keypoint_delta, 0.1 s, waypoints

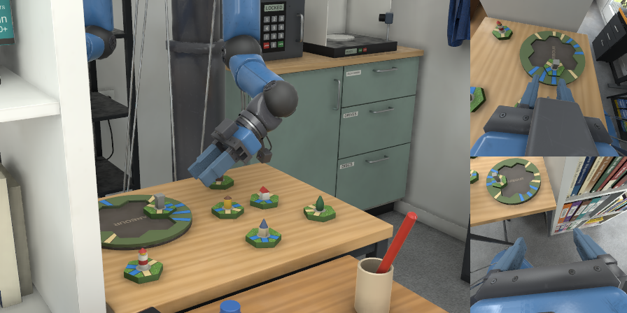R -421 357 1254, 21 78 -59, -87 -12 -47, 94. L -64 420 1104, -70 59 -40, -49 0 87, 38. Base. Camera 498, 0 33 94, 100 -1 0

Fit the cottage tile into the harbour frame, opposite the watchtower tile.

R500499498500502503500501502 L541500513501501502500501502 B500500500
